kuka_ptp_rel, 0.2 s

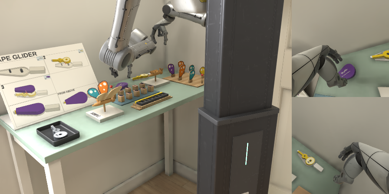R joints 41 14 -29 78 27 -69 11, 755 -81 200, 0 0 -100, 88 47 0, 62, tips 12 12 134, 25 90 135, 7 90 135, -11 44 71. L joints 21 15 -41 86 -12 -92 91, 608 198 69, 0 0 -100, -67 -74 0, 62, tips 12 -12 134, 26 -90 135, 7 -90 135, -11 -43 71. Torso joints 910. Base. Camera -818 554 465, 89 -30 -34, -33 -94 -4

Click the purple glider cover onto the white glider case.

R: GRIP(61.9)
L: PTP_REL {A1 -1.28, A2 0.32, A3 0.72, A4 -0.26, A5 -0.54, A6 0.46, A7 1.23}
L: GRIP(61.7)
